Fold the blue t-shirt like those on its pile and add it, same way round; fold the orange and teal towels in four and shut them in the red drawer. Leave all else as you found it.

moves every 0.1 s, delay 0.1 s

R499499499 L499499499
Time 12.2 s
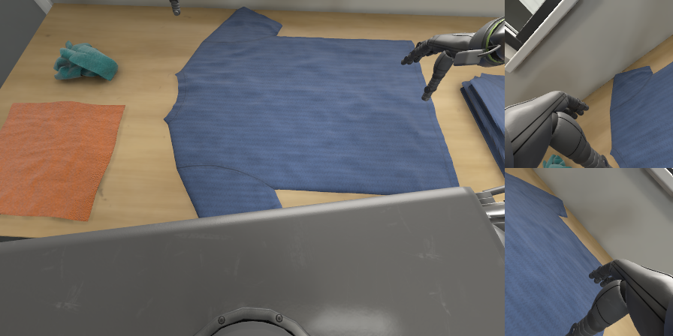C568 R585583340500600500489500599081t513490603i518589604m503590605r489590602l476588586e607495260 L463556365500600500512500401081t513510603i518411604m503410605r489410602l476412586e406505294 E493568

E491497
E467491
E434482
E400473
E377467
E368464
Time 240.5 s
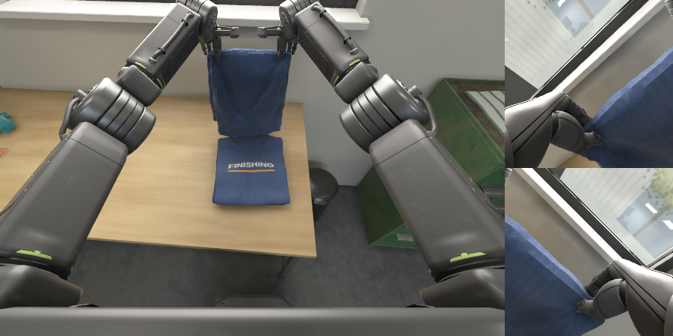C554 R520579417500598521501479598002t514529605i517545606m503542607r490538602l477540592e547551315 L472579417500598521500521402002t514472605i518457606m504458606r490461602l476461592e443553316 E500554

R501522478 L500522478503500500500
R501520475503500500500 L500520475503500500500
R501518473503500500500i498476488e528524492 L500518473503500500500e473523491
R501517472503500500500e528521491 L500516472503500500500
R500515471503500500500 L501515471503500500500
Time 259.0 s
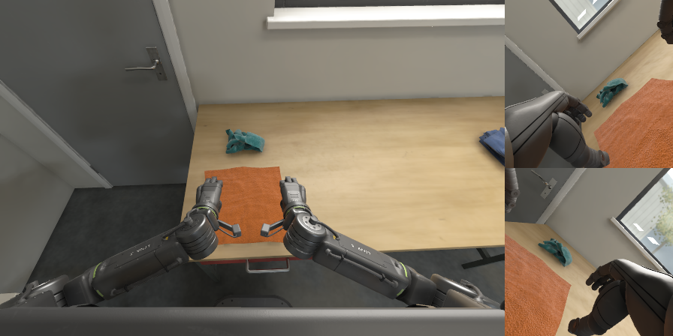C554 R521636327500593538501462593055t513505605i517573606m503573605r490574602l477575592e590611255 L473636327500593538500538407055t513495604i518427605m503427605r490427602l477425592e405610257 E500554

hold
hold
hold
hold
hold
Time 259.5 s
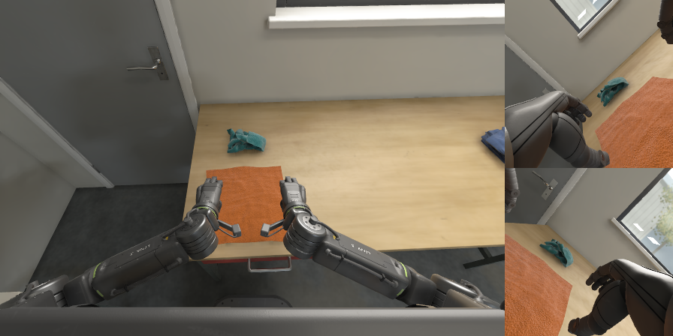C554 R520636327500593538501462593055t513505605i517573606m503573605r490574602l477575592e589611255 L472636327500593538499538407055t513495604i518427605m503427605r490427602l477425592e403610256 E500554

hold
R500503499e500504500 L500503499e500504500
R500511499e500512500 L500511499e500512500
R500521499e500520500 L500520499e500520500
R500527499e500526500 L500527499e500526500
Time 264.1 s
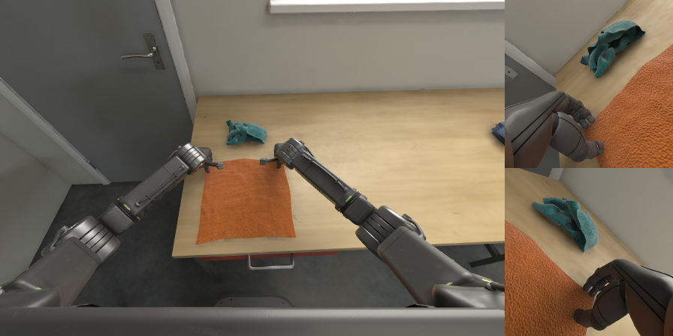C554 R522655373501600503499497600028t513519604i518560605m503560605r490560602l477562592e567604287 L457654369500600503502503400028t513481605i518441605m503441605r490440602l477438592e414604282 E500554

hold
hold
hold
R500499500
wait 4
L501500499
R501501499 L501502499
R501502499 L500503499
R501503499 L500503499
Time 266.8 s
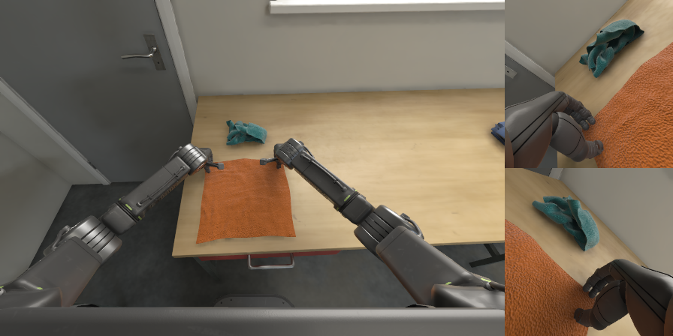C554 R522655374501600503499497600024t512520604i518558605m503556605r490558602l477559592e566604288 L458655369500600503502503400023t512479604i518444606m503444605r490443602l477442592e415604283 E500554

Rt500504500i500497500m500495500r500496500l500495500 Li500506500m500505500l500505500
Rt500504500i500496500m500495500r500496500l500495500 Lt500496500i500506500m500505500r500505500l500505500
Rt500504500m500495500r500496500l500494500 Lt500495500i500506500m500505500r500505500l500505500
Rt500505500i500496500m500495500r500496500l500494500 Lt500495500i500506500m500505500r500505500l500505500
Ri500496500m500495500r500496500l500494500 Lt500494500i500507499m500505500r500505500l500505500
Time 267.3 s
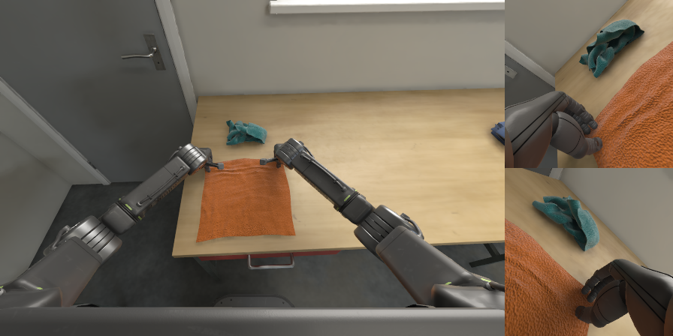C554 R522655374500600503499497600015t512524604i518553605m503549605r490552602l477552592e566604288 L458655370500600503502503400011t512476605i518452606m503451605r490450602l477449592e415604283 E500554

Rt500505500m500495500r500496500l500494500 Lt500494500i500508498m500505500r500505500l500505500
R500502500t500506500i500496500m500495500r500496500l500494500 Lt500498500i500507498m500506500r500505500l500505500
Ri500496501m500494500r500496500l500494500 L499503499t500499499m500506499r500505500l501505500
Rt500507500m500495500r500496500 Lt500494498i499502499m500502499r500506500l501505500
Rt501507500i500494500r500496500 Lt502480494i499507497m501503498
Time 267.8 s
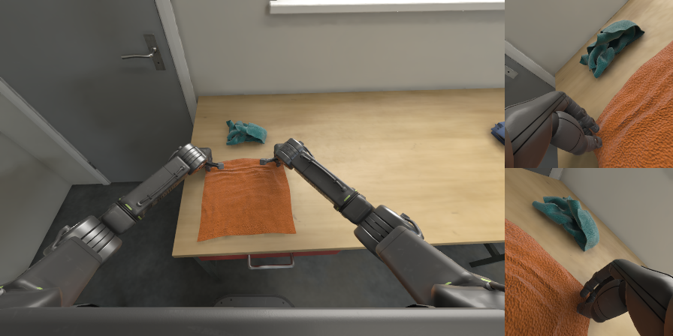C554 R522655374500600503499497600003t512529605i518548605m503542606r490546602l476543592e566604288 L458655370500600503502503400004t512475605i518458605m503458606r489458602l476457592e415604283 E500554

Rt501508499i500493498r500496500 Lt504468487i498514493m501506496
R501503499t501503499i500493498r500495500 Lt505462480i498519490m501509495
Rt501512496i499495498m500497498 L500502500
Rt503525489i498491496m501493496 L500502500t505474484i498519490
R501502499t505536480i498485492m502490494 Lt506475484i498519490
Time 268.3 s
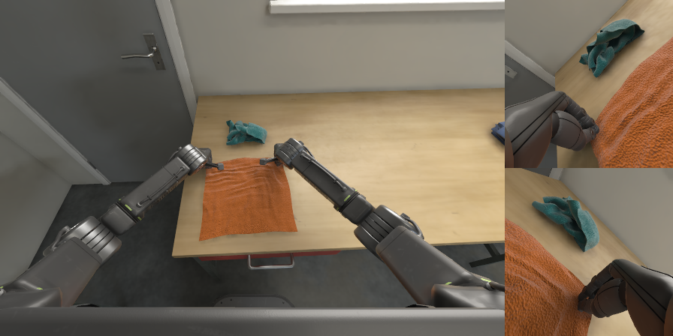C554 R522655374500600503499497600000t512532605i518540605m503539606r490539602l476540592e566604288 L458656369500600503502503400000t511460601i518459605m503461604r489462602l477460592e415604282 E500554

Rt506536478i498482490m502490494 L500502499m501508495
Rt506533480 L500503499t506474484
R501502498t506530480
Rt506528481
hold
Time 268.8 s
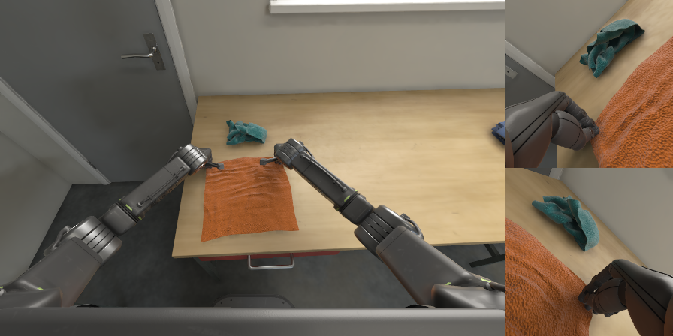C554 R522656373501600503499497600000t511544602i518541605m503537605r490538602l476540592e566604287 L458656369500600504502504400000t511460602i518461604m504460604r489462602l477460592e415604282 E500554

R500502499t506526482
hold
hold
Rt506525483
hold
L500503498
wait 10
R501499498 L499500497500500500500
R501495496501499501500 L499496496
R501490494 L499490494501500500500
R501484492502499501500 L500484492
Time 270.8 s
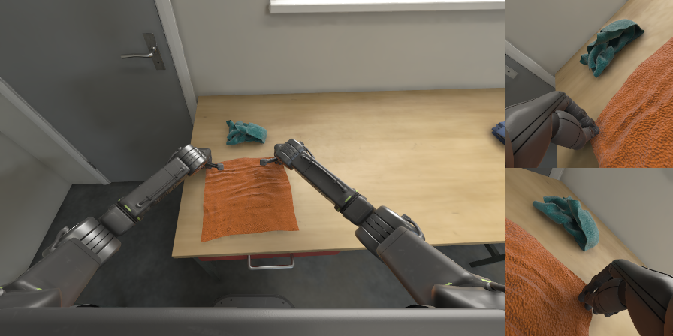C554 R522655373500600504499496600000t511544601i518541605m503538605r490538602l476540592e567604287 L457655369500600504502504400000t511460602i518461604m504460604r489462602l477460592e415604281 E500554

R501480491503500501500 L500480490503500500500
R501480489504500500500 L500480489503500500500
R501480489504500500500 L501481489504500501500
R501482489503500500500t502505498i499494498m501501498r500504500l500502500 L501481489504500500500i498517491r500497500l500499500
R500484490503500500500t501501499i500497499m501501499l501503499 L501484491t504482488i499512494m500506497r500496500l500496500
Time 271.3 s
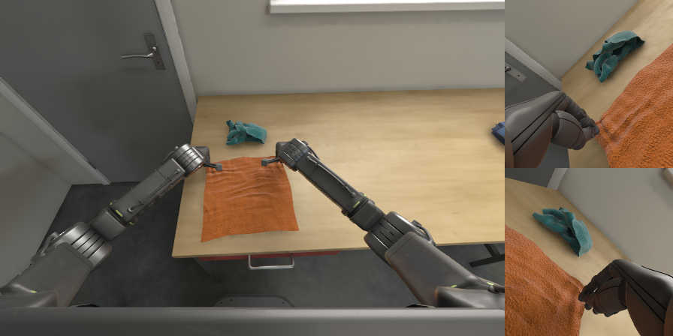C554 R522648369500600508498492600000t511544601i518541605m503538605r490539602l476540592e571605284 L458648365500600508502508400000t511460602i518461604m504460604r489462602l477460592e411604279 E500554

R501487492t500497500i500498499m500502499 L501487492502500500500t502489494i500508497m500503499
Rt499496500i500498499m500501500l500502500 Lt501498498i501503499m500501500
R500495497t499497500 Lt500505500i501499500m500498501
L500498498t499504501
Lt499502500
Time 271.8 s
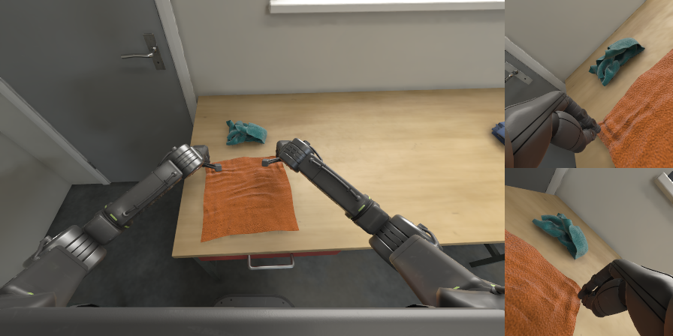C554 R522644367500599510498490599000t512541601i520544606m503539604r490542602l477544592e573606282 L458644363500599510502510401000t511463601i519460605m503459605r489458602l477456592e409604277 E500554

hold
Li501498501
R500500499t498495500i500501500m499504501r500502501l500502500 Lt501503501i501495502m499498501r500497500l499498500
R500500500t498484502i501510502m499511502r499512502l498509501 L501500500t500513502i502486504m500488502r500492501l499491501
R500501502499500500500t498471502i501522502m498526502r500521501l500518501 L501500500499501500500t500523502i501476503m500481501r500477501l499480501
R499501503t498470501i500521501m498527502r500523500l500522500 L501501501t500524501i500475501m500477500r500476500l500478500
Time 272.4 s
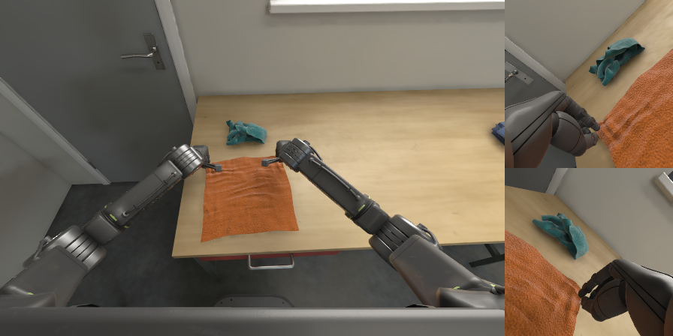C554 R522644367500599510498490599002t511533602i521549607m502546605r489549603l476549593e573606282 L458644363500600510502510401006t510471603i520453607m502451607r489453603l476451593e409604277 E500554

R499502504498500500500t500481500i500516500m501517500r501514499l501515500 L500501501498500500500t501516500i499482500m501484499
R498502504498500500500i498508498m502508499r500508499l501510499 L500502501498500500500i499488498m501491499l501491499
R498502505497500500500r500503499l501505499 L501502501497500500500t501502500
R498502505t501500501i498501499 L501502501i499494498
R498502505497500500500 L501502501497500500500i499499498
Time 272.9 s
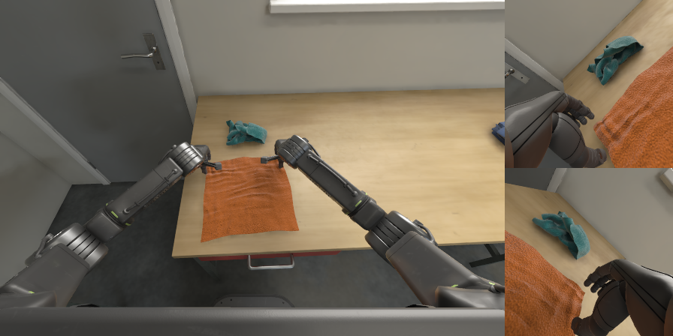C554 R522645369500600507498493600047t511509603i519569606m503568606r489569602l477570592e571605284 L458645364500600507501507400047t511491604i519431607m503431606r489431602l477430592e409604278 E500554

R498502504i499500500 Lt501499501
R498502504497500500500 L501501501497500500500i499502499
R499502504t501501500i499499499 L501501501
R499502505497501500500 L501502501498500500500
R499502505 L501502500498500500500
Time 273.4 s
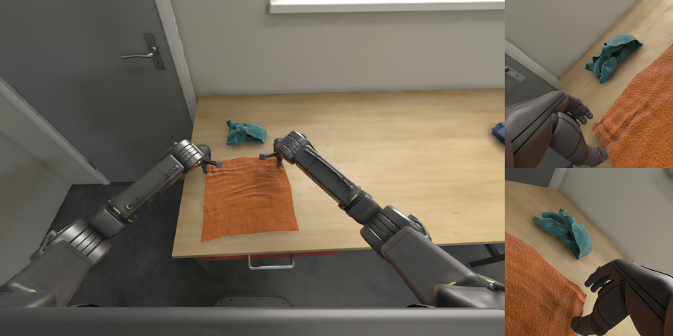C554 R521646371500600503498497600046t512510604i518568606m503569606r489569602l477571592e569604286 L458646364500600503501503400046t512490605i518431606m503431606r489431602l477430592e411603280 E500554

R498501504498500500500 L501502500498500500500
R498501503498500500500 L501501500498500500500
R499500502
hold
hold
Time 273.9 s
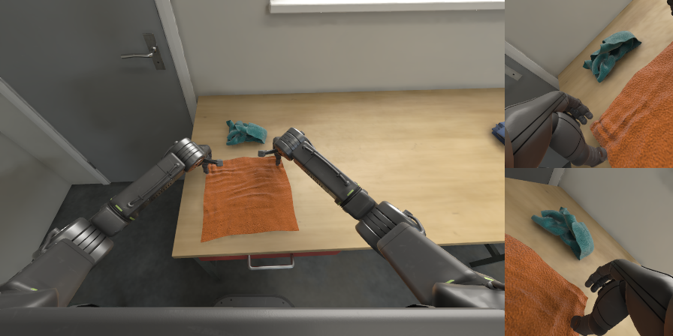C554 R520647373500600500499500600046t512510604i517568605m503569606r489569602l477571592e567603288 L458647365500600501501501400046t512490605i517431606m503431606r489431602l477430592e412603281 E500554

hold
R500502498t500498501i500503500m500502500r500502500l500502500 L501501499t500503500i500497500m500497500r500497500l500497500
R500504498t500495501i500505500m500505500r500505500l500503500 L501503499t500505500i500495500m500495500r500495500l500495499
R500507497 L502507499
R500508496t500497500 L503509498
R500510496 L504510498499500500500
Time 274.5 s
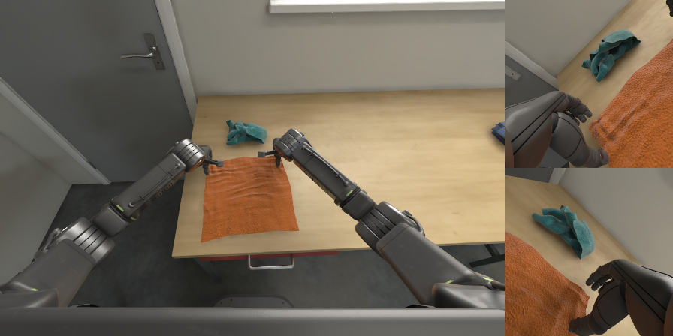C554 R520648373500600500499500600055t512506605i517573605m503573606r489573602l477574592e566603288 L459648365500600501501501400054t512494605i517427606m503427606r489427602l477425591e412603281 E500554

R500511496 L504511497
R501511496 L504511497
R501511495 L503511497
R500509496 L503509498
R500507496 L502507498
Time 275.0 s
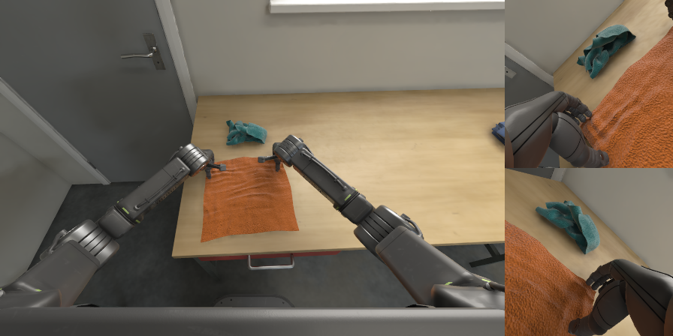C554 R520653371500600500499500600056t512505605i517573605m503574605r489574602l477574592e566604287 L460653364500600500501500400055t512494605i517426606m503427606r489426602l477425591e414605280 E500554

hold
L501502499
hold
hold
hold
hold
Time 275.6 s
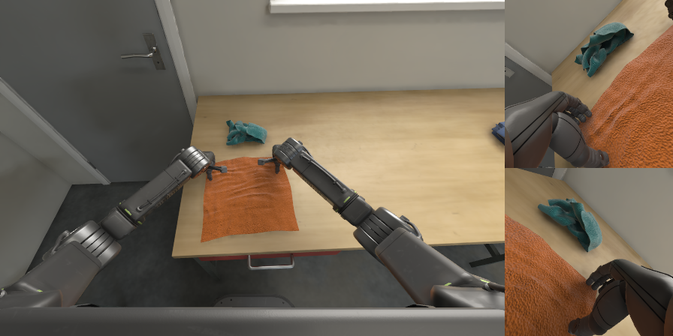C554 R520654371500600500499500600056t512505605i517573605m503574605r489574602l477574592e566605286 L461654364500600500501500400055t512494605i517426606m503427606r489426602l477425591e415605280 E500554

hold
R500500499 L500500499
R500501499 L500501499
L500503499
R500501499 L500503499
R500501499 L500504499
R501501499 L500504499
R501502499 L500505499
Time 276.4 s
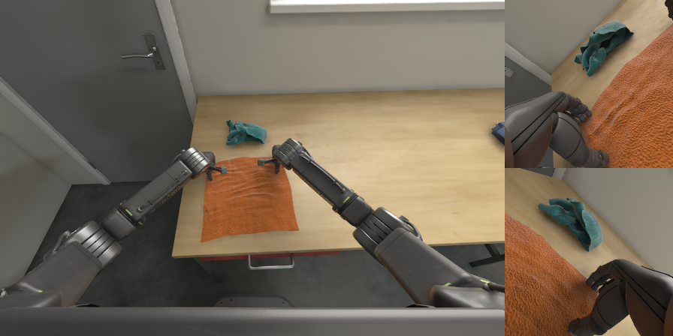C554 R520655371500600500499500600056t512505605i517573605m503574605r489574602l477574592e566605286 L460655364500600500501500400055t512494605i517427606m503427605r489426602l477425591e415606280 E500554

L500504498
R500501500 Lm501499500
R500502500 Lt501500500
L500503499t501501500
Li500500499
R500502499 L500504499
Rm500501500
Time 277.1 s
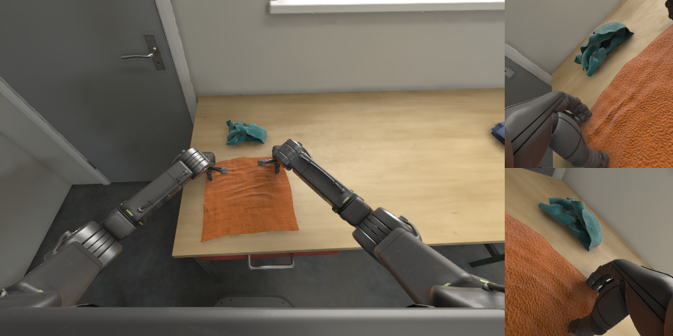C554 R520656371500600501499499600056t512505605i517573605m503573605r489574602l477574592e565605287 L461656364500600500501500400056t512495604i517426605m504426605r489426602l477425591e415606280 E500554

hold
Rt501500500 Lt502501500i500500501m500499501
R500503500 L500503499
hold
Ri501501500m500501501
Rt501501500
hold
Lm500499501
Rt501503500i500497500m500498501r500497500l500498500 Lt500497500i500502500m500502501r500502500l500505501
Rt501505500i500494500m500495500r500495500l500495500 Lt500495500i500504500m500505500r500504500l500507501
R501502499r500495500 Lr500505500
Rt500505500i500495500m500495500r500495500l500496500 L500504498t500495500i500504500m500505500r500505500l500504500
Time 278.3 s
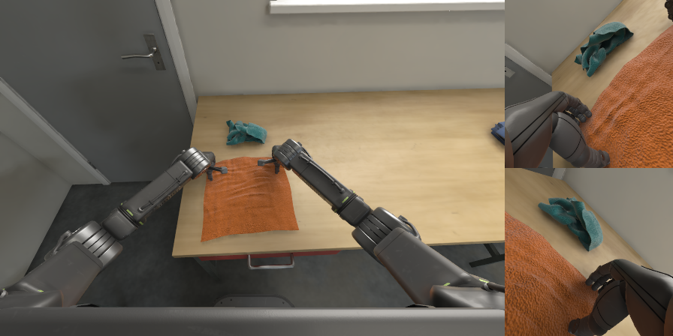C554 R520656372500600501499499600053t512506604i518571605m503572605r489571602l477571592e565605287 L461655365500600501501501400054t513494604i517428606m503427605r489428602l477429592e415606281 E500554

Rt500505500i500495500m500495500r500495500l500496500 Lt500495500i500504500m500505500r500505500l500504500
Rt500505500i500495500r500495500l500495500 Lt500495500i500504500m500505500r500505500
R500503499t500505500i500495500m500495500r500495500l500496500 Lt500495500i500505500m500505500r500505500l500504500
Rt500505500i500495500m500496500r500495500l500496500 Lt500495500m500505500r500505500l500504500
Rt500505500i500495500m500496500r500495500l500495500 Lt500495500i500505500m500505500r500506500
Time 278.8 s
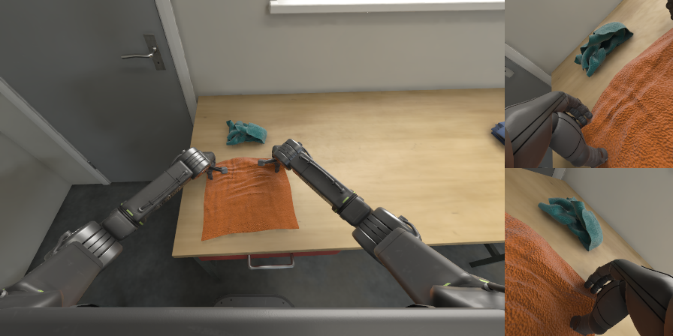C554 R520656372500600501499499600042t513510604i518565605m503565605r489564602l477564592e565605287 L461655365500600501501501400045t513490604i517431605m503434605r489436602l476435592e415606281 E500554

Rt500505500i500495500m500496500r500495500l500495500 Lt500495500i500505500m500504500r500506500l500504500
R501502499t500505500i500495500m500496500r500495500l500495500 Lt500495500m500504500r500506500l500504500
Rt500505500i500495500m500496500r500495500l500495500 Lt500495500i500505500m500504500r500506500l501505500
Rt500505500i500495500m500496501r500495500l500495500 L499503499t500495500i500505500m500504500r500506500l501506500
R501503499t500505500i500495500m500496501r500495500l500495500 Lt500495500m500504500r500506500l500506500
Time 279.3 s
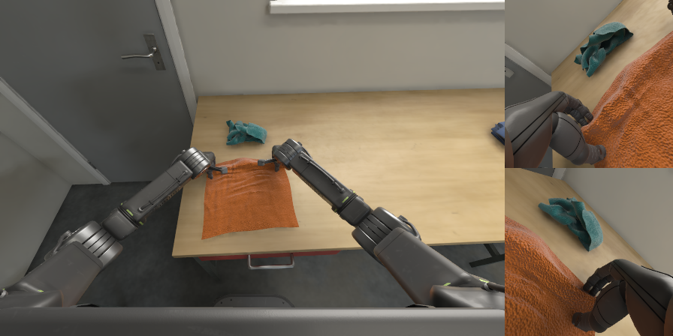C554 R520656372500600501499499600032t512515605i518560605m503559605r489556602l477557592e565605287 L461655365500600500501500400037t512486604i517434605m503440605r489445602l477442592e415606281 E500554

Rt500506500i500495500m500496500r500495500l500494500 Lt500495500i500505500m500504500r500506500l500506500
Rt500506500i500495500m500495500r500495500l500494500 L499504498t500495500i500505500m500504500r500506500l500506500
Rt500506500i500495500m500495500r500495500l500494500 Lt500494500i500506500m500504500r500506500l500506500
R501502499t500506500i500495500m500495500r500495500l500494500 Lt500494500i500506500m500504500r500506499l500506500
Rt500507500i500494500m500495500r500494500l501494500 L500504499t500494500i500506500m500504501r500506499l500506500
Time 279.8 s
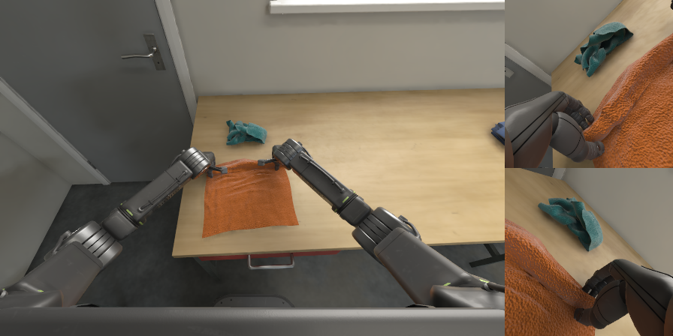C554 R520655372500600501499499600020t512521605i518553605m503552605r489548602l476548592e565605287 L461655365500600500501500400026t512481605i517439606m503446605r489454603l477451592e415606281 E500554

R500503499t500507500i500494500m500495500r500494500l501494500 Lt500493500i500506500m500504501r500506500l500506500
Rt500507500i500494500m500495500r500494500 Lt500493500i500507500m500505500l500506499
Rt500507500i500494500m500495500r500495500 Lt501493500i500507500m500506500
R501502499t500508499i500494499m500495500 L499503499t501493500i500507500m500506500
Rt500508499i500493498m500495500 Lt501493500i500507500m500505500
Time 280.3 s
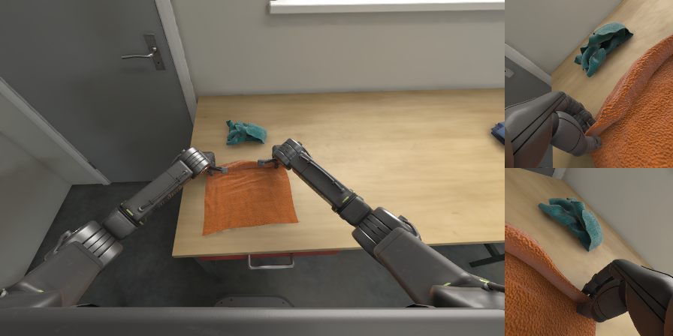C554 R520655372500600500499500600004t512528605i518545606m503545605r489540603l477541592e565605287 L461655365500600500501500400011t512473605i517447606m503453605r489461603l476460592e415606281 E500554

R501503499t500508499m500494500 L499504499t500493499i500508499m500506499
Rt501511497m501498499 Lt500492499i500508499m500506499
Rt503525489i498487494m501494496 Lt500492499i500508498
Rt505537480i496480490m501490494 Lt500497499i500508498m500501499
Rt506539477i498478489m501488494 L499504498t500494498i500504499m501503499
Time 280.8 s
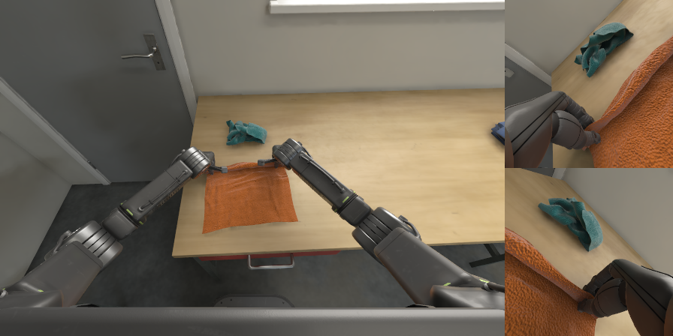C554 R520655371500600500499500600000t512532605i518543606m503542606r489538603l477540592e565605287 L461655365500600500501500400000t512469606i517455606m503459606r489462603l476460591e415606281 E500554

R501502500 Lt502480493i499511496m501507497
Rm499489494 Lt504467484i498517492m501510495
R501503499 Lt506459476i498522489m502513493
hold
hold
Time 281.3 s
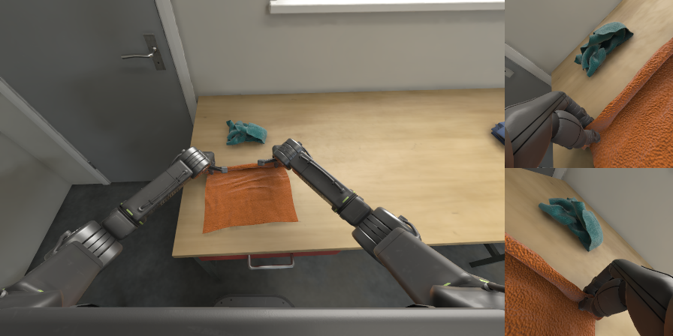C554 R520655371500600500499500600000t512533605i518542605m503541605r489538603l477540592e565605287 L461655364500600500501500400000t513467605i518457606m504459606r489462602l476460591e415606281 E500554

Lt505463477
Lm502512494
hold
L499504499
Lm501512493
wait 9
R501500498501500500500 L499501498501500500500
R502496497502500500500 L499497496502500500500
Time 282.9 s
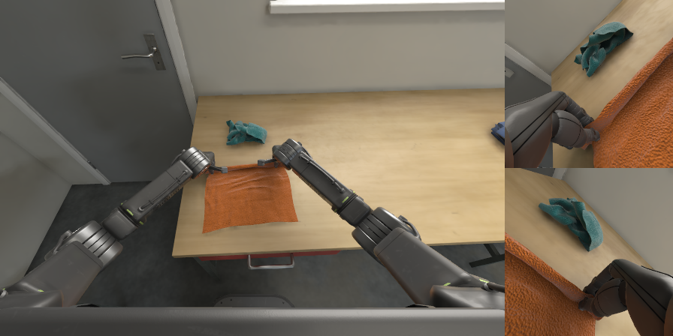C554 R520655372500600500499500600000t512533605i518542605m503541605r489538603l477540592e565605287 L461655365500600500501500400000t513466605i518456606m504459606r489462602l476460591e415606281 E500554

R502490495503500500500 L499491494503500500500
R502484493505500500500 L499485492505500500500
R502479490506500500500 L499481489506500500500
R502479489506500500500 L499480489506500500500
R502482490505500500500 L499483490505500500500
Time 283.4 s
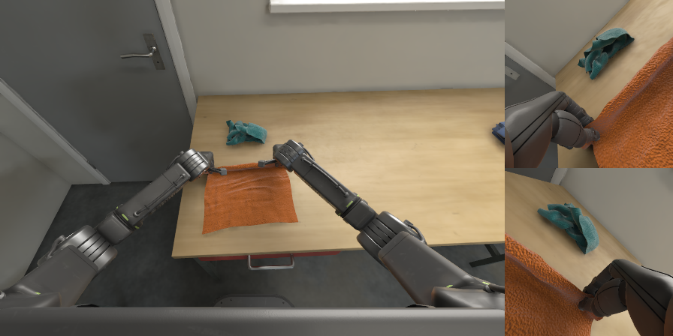C554 R520652369500600505499495600000t512533605i518542606m503541605r489538603l477540592e568606284 L461652362500600505501505400000t514466605i518456606m504459606r489462602l476460591e413606277 E500554

R502487492504500500500 L500487492504500500500
R502492495 L500492495
hold
hold
hold
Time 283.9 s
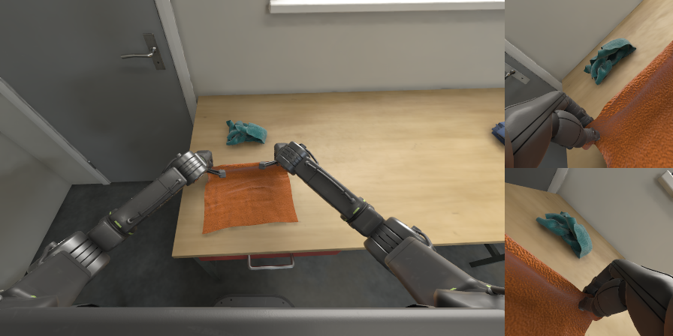C554 R521647367500599510499490599000t512533605i518542606m503541605r489538603l477540592e571607281 L461647360500599510501510401000t514466605i518456606m504459606r489462603l476460591e410606275 E500554

hold
R501496497502499500500 L499496497501499500500
R501493494503498500500 L500493494503498500500
R501488490506497501500 L501488489506497501500
R502486485508496501500 L502485484508496501500
R502486481509496501500 L503485480509497501500
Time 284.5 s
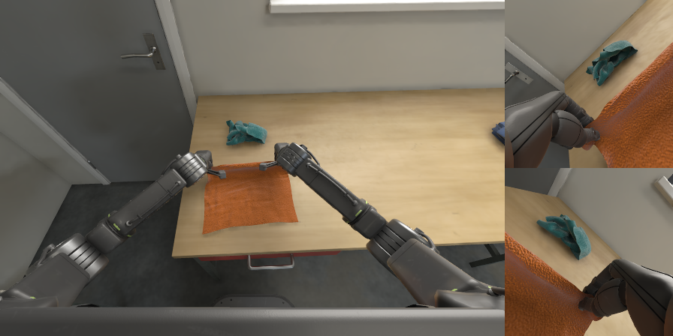C554 R521645365500599513497487599000t512533605i518542605m503541605r489538603l477540592e573607280 L461645358500599513503513401000t514466605i518456606m504459606r489462602l476460591e410607273 E500554

R503487478510497501500 L503487477510497501500
R503490476511498501500 L503490475511498501500
R503492474511499501500 L502492474511499501500
R502495473511500501500e514506475 L502495473510500501500e491504477
R502497473510500501500 L502497473510500501500e491503477
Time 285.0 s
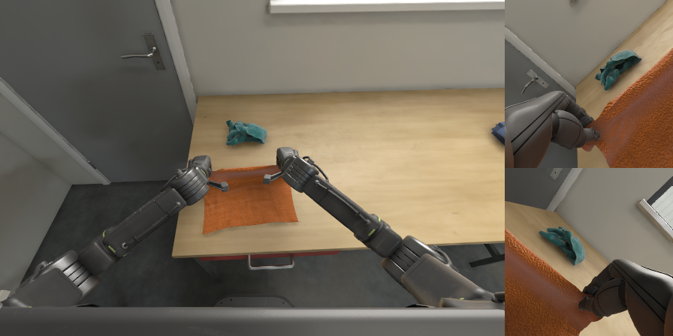C554 R521640358498596526493473596000t512533605i518542605m503541605r489538603l477540592e579610271 L462640350498596526506526404000t514465605i518456606m504459606r489462602l476460591e407609265 E500554

R502500473510500500500 L502500473510500500500e492503477
R503503474509500500500 L502503474510500500500
R503506474509500501500 L502506474509500500500
R503508474509500501500 L502508474509500501500
R502509475509500501500 L502509474509500501500
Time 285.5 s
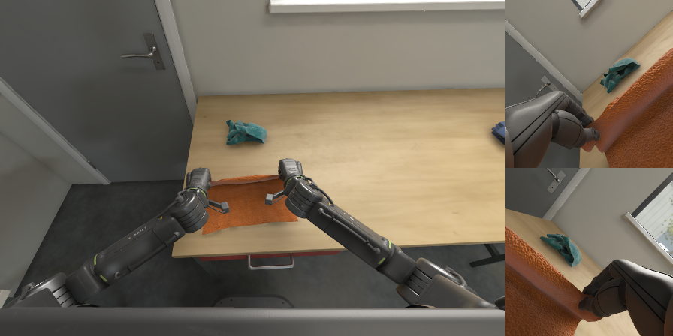C554 R522640348497592539494461592000t512533605i518542605m503541605r489538603l477540592e583612261 L462640341498592539506539408000t514465605i518456606m504459606r489462602l476460591e404610256 E500554

R502511475509500501500 L502511475509500501500
R502513477509500501500 L502514476509500501500
R502516478509500500500 L502516478509500501500
R503518480509500500500 L502518480509500501500
R502519482509500500500 L502519482508500500500
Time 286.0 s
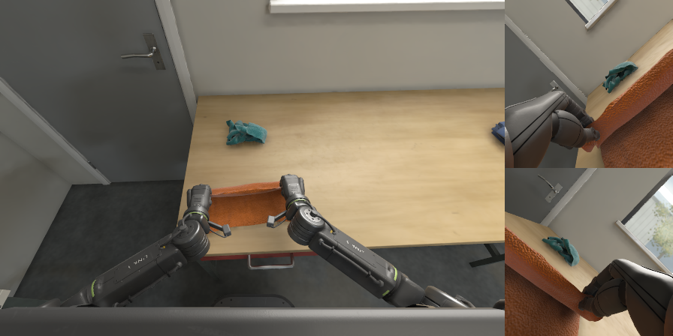C554 R523644339496586550494450586000t512533605i518542605m503541605r489538603l477540592e584615249 L463644332496586550506550414000t514465605i518456606m504459606r489462602l476460591e404612246 E500554

R502518486507500501500 L501517486507500500500
R501515490506500501500 L501514489506500500500
R501509494 L500509493
hold
hold
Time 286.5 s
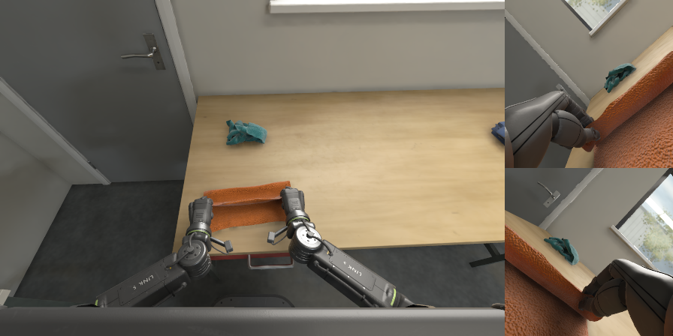C554 R523651335496581558495442581000t512533605i518542605m503541605r489538603l477540592e583616241 L464651327496581558506558419000t514466605i518456606m504459606r489462602l476460591e406613240 E500554

hold
hold
R500499499499500500500t505533481i498483491m501493495r500503500l499502500 L500499499499500500500t503468481i498518491m500508495r500498500l499497501e497498504
R500499499498500500500t502512494i500502500m500507500r499512502l497512502 L500499499498500500500t500488494i500502498m499494499r499487502l497488502
R500498499496500499500t501485500i500519501m500522501r499522501l498523501 L500498499496500500500t499514500i500482500m500478501r499476501l498477502
R500498499495500499500t500474501i499525500m501525501r499526500l500524500 L500498499495500500500t498526500i499478499m501476501r499473501l501473500
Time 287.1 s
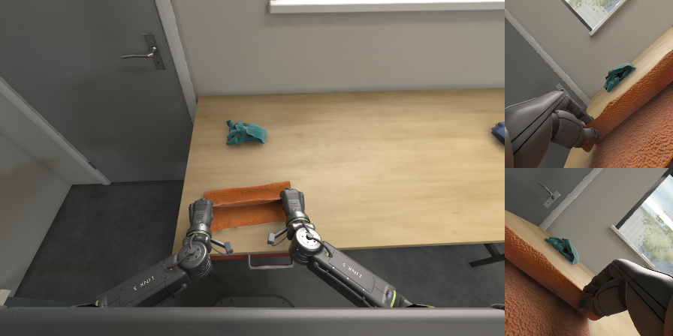C554 R523651334496581558495442581000t512535604i518544606m503543605r489542603l476543593e583616241 L464651327496581558506558419000t514464604i518454606m501459605r489458603l475457592e405613240 E500554

R500498498494499499500t500471501i499520499m501521500r501518499l501518499 L500497499494500500500t499530500i499479499m502482500r501481498
R500498498494499500500t500484500i500512499m501510499r501508499l502510498 L500497499494500500500t500517500m501489499
R500497498494500500500t500495499i500504499r501504499 L500497499494501500500t500505500i500496500l502497499
R500497498494500500500l501502499 L501497499494501500500
R499497499494500499500t500501500 L500498499494500500500
